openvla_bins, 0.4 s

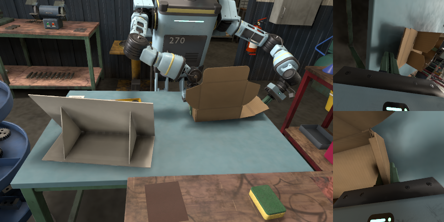R 142 7 1146, 4 91 42, -99 8 -8, 9. L 532 -31 1191, -64 72 28, -76 -53 -39, 2. Base. Camera 627, 6 -84 -53

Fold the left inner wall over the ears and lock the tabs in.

128 129 128 128 123 134 0 102 92 101 129 135 115 81 128 128 128
